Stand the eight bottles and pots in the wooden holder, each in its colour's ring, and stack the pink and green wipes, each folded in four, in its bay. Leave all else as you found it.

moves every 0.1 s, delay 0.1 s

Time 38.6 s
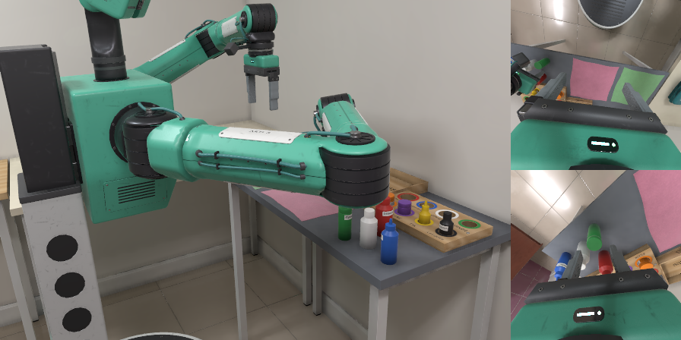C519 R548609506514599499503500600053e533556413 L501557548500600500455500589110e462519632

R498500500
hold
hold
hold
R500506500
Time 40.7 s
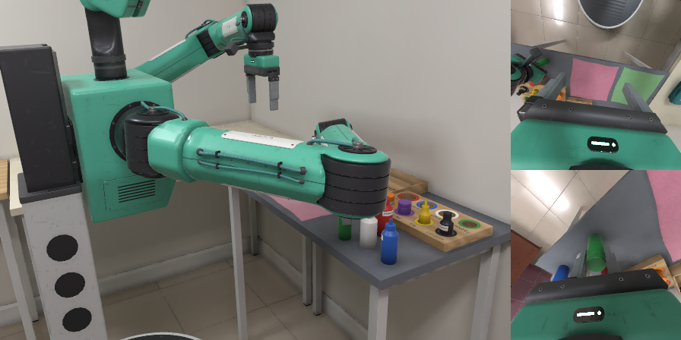C519 R548622505514599500505500600031e533560413 L501558548500600500455500589110e462519632

R499487501
R499474501500499500500
R498460501499498500500
R499452500499498500500
R506450501500498500500
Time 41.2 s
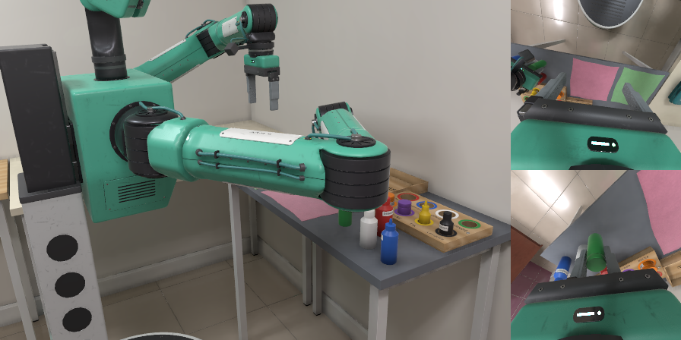C519 R548610506514599500503500600031e533557413 L501557548500600500455500589110e462519632

R517454501500498500500
R532468501500497500500
R544484500
R550494500499498499500
R551498501499497499500e507497513
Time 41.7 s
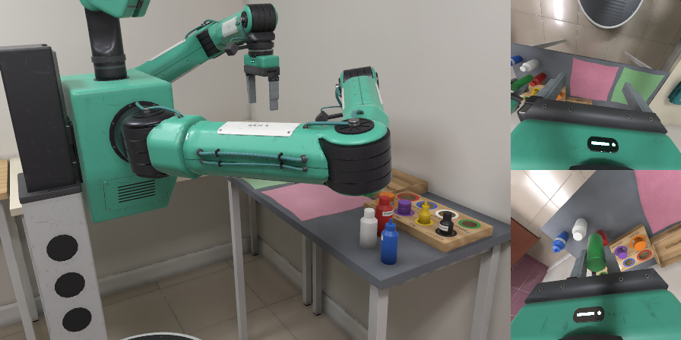C519 R564594506513599500499500600031e534551415 L501557548500600500455500589110e462519632

R552499501
R552498501500498499500
R552499500500498499500
R552500500500498499500
R552501501500498498500
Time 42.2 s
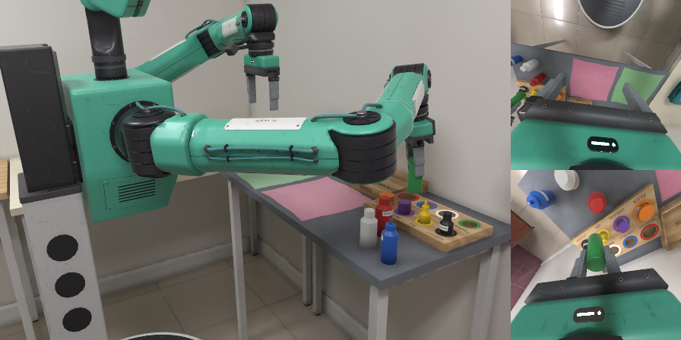C519 R592593506513599501495500600031e538550424 L501557548500600500455500589110e462518632

R551504501500498498500
R550510501500497499500
R547518501499497499500
R538529500499497499500
R529537500500497498500
